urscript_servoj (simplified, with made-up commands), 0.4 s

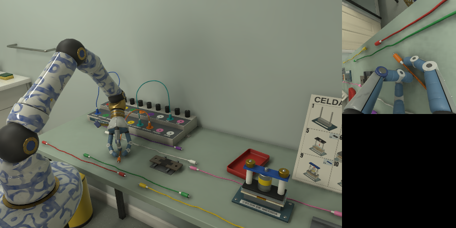R joints -11 49 -1 94 -20 79 -16, 416 -22 24, -55 -45 -70, 55 43 -71, 24, tips 0 22 119, 17 9 146, -17 10 146. Torso joints 537. Base. Camera -262 -752 626, 75 52 -41, 55 -83 -5
servoj([-0.1921, 0.8605, -0.0113, 1.6412, -0.3545, 1.3726, -0.2878])
rq_move(211)
set_thumb([0.000, 0.022, 0.119])
set_index([0.017, 0.009, 0.146])
set_middle([-0.017, 0.010, 0.146])
set_torso([0.537])
set_base([0.000, 0.000, 0.0000])

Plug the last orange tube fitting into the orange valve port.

servoj([-0.1887, 0.8774, -0.0136, 1.6557, -0.3586, 1.3408, -0.2811])
set_thumb([0.000, 0.021, 0.120])
set_index([0.017, 0.011, 0.147])
set_middle([-0.017, 0.011, 0.147])
set_base([0.000, 0.000, 0.0003])
